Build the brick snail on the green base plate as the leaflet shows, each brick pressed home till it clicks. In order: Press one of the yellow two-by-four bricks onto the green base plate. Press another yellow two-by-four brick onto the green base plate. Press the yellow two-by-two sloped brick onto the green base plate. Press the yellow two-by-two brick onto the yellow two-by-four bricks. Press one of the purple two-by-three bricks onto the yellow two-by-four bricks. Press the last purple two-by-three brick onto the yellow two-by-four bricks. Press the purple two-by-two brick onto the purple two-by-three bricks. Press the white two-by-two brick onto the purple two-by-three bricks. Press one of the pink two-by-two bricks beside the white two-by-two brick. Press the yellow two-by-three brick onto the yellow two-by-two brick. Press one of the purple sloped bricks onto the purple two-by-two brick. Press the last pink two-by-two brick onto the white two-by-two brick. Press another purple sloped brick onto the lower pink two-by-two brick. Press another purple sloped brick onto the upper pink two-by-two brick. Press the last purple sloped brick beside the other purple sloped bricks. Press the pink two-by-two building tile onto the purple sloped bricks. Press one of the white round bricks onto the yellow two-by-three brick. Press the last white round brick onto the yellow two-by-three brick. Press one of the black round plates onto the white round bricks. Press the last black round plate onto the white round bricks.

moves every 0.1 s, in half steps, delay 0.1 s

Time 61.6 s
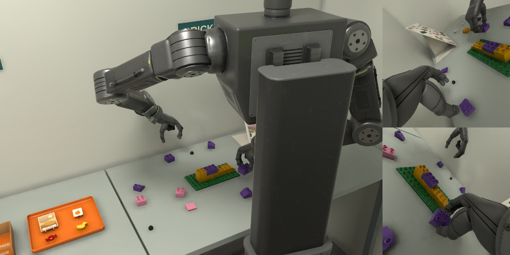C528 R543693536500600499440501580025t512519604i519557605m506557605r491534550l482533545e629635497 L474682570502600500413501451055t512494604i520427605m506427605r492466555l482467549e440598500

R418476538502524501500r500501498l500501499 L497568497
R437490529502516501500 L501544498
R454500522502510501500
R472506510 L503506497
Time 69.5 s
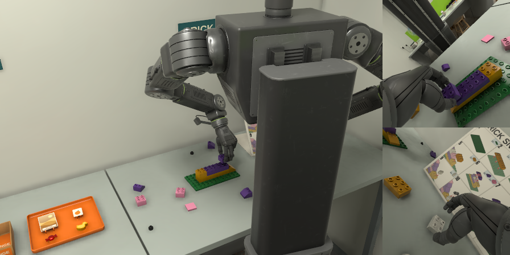C528 R610695571499600500434500575054t512506604i520573605m506573605r492534555l482533549e664602512 L526688545500600500453500588026t513481604i520443605m504443605r492465547l482465543e473604524

hold
hold
L493504496501500498500
L490508493
L492510493503502497500
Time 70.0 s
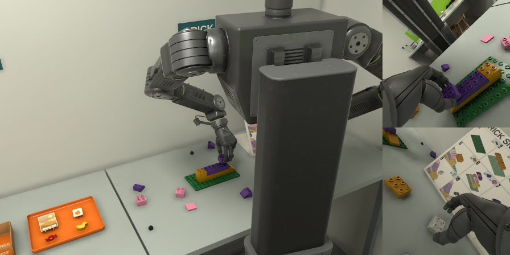C528 R610695571499600500434500575054t512506604i520573605m506573605r492534555l482533549e663602512 L525688544500600500453500588026t513481604i520443605m504443605r492465547l482465543e473604524

L496508493
L497504495
L497502495500500500500
R499498498 L499502496
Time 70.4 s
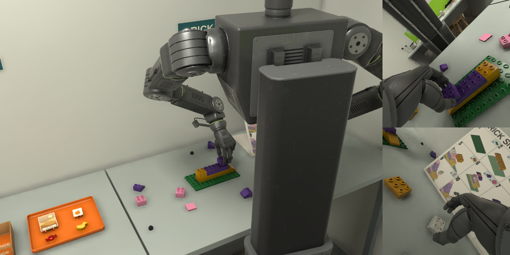C528 R610695571499600500434500575054t512506604i520573605m506573605r492534555l482533549e663602512 L525690543501600501454500589026t513481604i520443605m504443605r492465547l482465543e472605523

L502500494
L503500497
L504500499
L501500502
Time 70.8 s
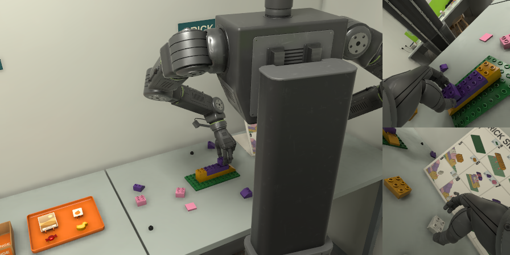C528 R610695571499600500434500575054t512506604i520573605m506573605r492534555l482533549e663602512 L525690543501600501454500589026t513481604i520443605m504443605r492465547l482465543e472605523

L499500504
L495500503
L492500500
L493500496
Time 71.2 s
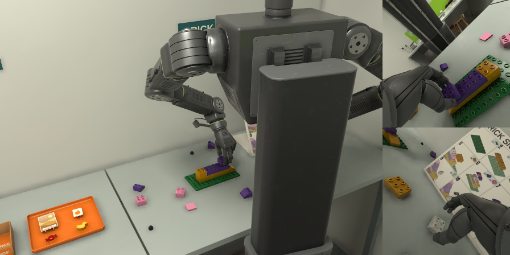C528 R610695571499600500434500575054t512506604i520573605m506573605r492534555l482533549e663602512 L525690544501600501454500589026t513481604i520443605m504443605r492465547l482465543e473605523

L496500493
L498508493
L499516496
L499518498
